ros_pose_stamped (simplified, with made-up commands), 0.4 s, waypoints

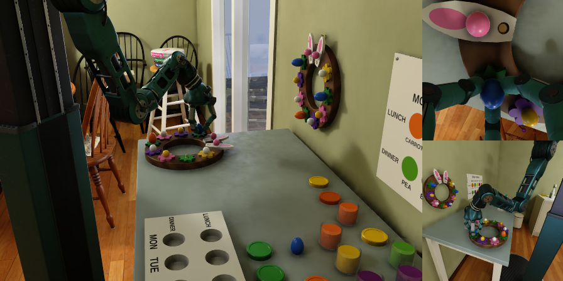R 191 411 55, 0 0 -100, -90 -43 0, 21, tips 0 -19 151, 16 9 152, -16 9 151. Base. Camera 713 -779 521, -35 86 -37, 93 36 -2
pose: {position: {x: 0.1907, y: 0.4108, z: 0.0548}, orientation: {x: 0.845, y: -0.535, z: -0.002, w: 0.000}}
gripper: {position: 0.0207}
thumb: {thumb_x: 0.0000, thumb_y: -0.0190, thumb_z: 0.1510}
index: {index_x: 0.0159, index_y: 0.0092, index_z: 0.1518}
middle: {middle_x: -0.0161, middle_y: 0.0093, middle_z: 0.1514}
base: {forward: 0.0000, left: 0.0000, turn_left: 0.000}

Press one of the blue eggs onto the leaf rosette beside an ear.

pose: {position: {x: 0.1930, y: 0.4078, z: 0.0789}, orientation: {x: 0.845, y: -0.535, z: -0.002, w: 0.000}}
gripper: {position: 0.0261}
thumb: {thumb_x: 0.0000, thumb_y: -0.0227, thumb_z: 0.1515}
index: {index_x: 0.0185, index_y: 0.0111, index_z: 0.1520}
middle: {middle_x: -0.0177, middle_y: 0.0107, middle_z: 0.1512}
base: {forward: -0.0001, left: 0.0000, turn_left: 0.000}
